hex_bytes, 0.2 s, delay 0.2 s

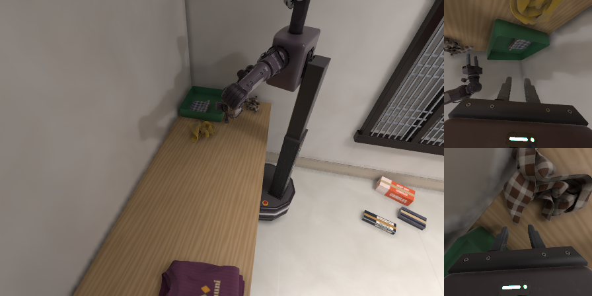R 181 1059 1690, 2 99 11, 61 7 -79, 42. L 2 860 1275, -31 44 84, -95 -20 -25, 27. Base. Camera 1145, 2 70 71, 100 -2 0

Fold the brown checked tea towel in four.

8177F88CF7D380D822964800800800800800800C13800800800
